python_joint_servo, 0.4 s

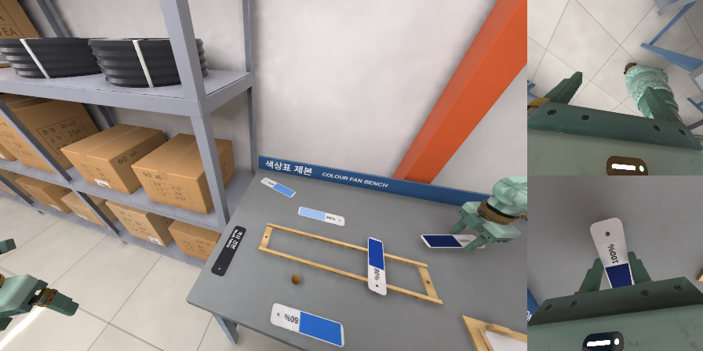R joints 10 76 -11 58 109 -93 -80, 317 -709 56, -1 -1 -100, -98 21 1, 45. L joints 27 91 -37 124 109 -92 62, 328 417 127, 0 0 -100, 0 -100 0, 110. Torso joints 368. Base. Head -11 39. Camera 139 -17 576, 76 -15 -63, -20 -98 0
right.servo_j([0.167, 1.334, -0.184, 1.006, 1.900, -1.618, -1.391])
right.gripper.move(0.045)
left.servo_j([0.469, 1.584, -0.638, 2.170, 1.906, -1.606, 1.088])
left.gripper.move(0.110)
torso.move(0.368)
base.move(0.000, 0.000, 0.000)
head.move(-0.200, 0.681)

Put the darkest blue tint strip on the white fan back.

right.servo_j([-0.208, 1.588, -0.114, 1.275, 2.117, -1.397, -1.313])
right.gripper.move(0.037)
